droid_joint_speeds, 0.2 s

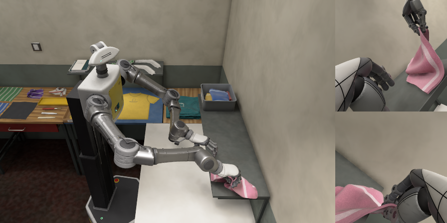R joints 73 69 -79 79 78 -31 23, 829 -424 454, 20 5 -98, 95 22 21, 0, tips 18 46 133, 28 57 136, 6 59 136, -11 51 132. L joints 64 9 -76 81 -7 -66 86, 717 -195 384, 51 -14 -85, -81 24 -53, 61, tips 12 -12 134, 25 -90 135, 7 -90 135, -11 -90 131. Torso joints 943. Base. Camera 649 -1256 1485, -13 79 -61, 99 16 0

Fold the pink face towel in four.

[0.00, 0.00, 0.00, 0.00, -0.01, 0.00, 0.01, 1.00, 0.000, 0.000, 0.000, 0.000, 0.000, 0.000, 0.000, 0.000, 0.000, 0.000, 0.000, 0.000, 0.04, -0.33, -0.07, -0.56, -0.18, 0.14, 0.19, 0.41, 0.000, 0.000, 0.000, 0.000, 0.000, 0.000, 0.000, 0.000, 0.000, 0.000, 0.000, 0.000, 0.002, 0.000, 0.000, 0.00]
